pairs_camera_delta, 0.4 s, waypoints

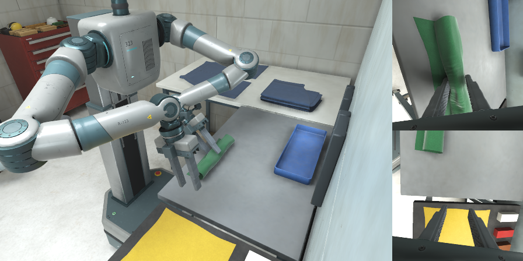R -20 165 803, 25 88 41, 80 5 -60, 49. L 75 91 1083, 61 79 5, 57 -40 -72, 37. Base. Camera 707, -3 -83 -55

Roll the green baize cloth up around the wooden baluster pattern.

R: position x=+0 y=+0 z=-1 rotation rx=-0.5 ry=+0.1 rz=-0.1 | L: position x=-6 y=-9 z=-1 rotation rx=+2.0 ry=-1.5 rz=+2.1 grip=+3 | base forward=+0 left=-1 turn_left=+0.0
